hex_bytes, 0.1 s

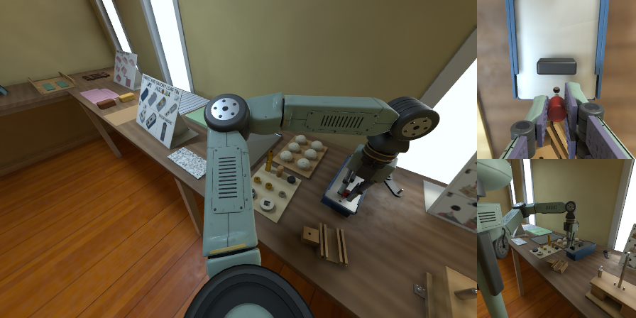R 337 404 292, 0 100 0, 73 0 -68, 15. Base. Camera 533, 0 68 73, 100 0 0

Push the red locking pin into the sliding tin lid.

800800824800800800FFF800800800
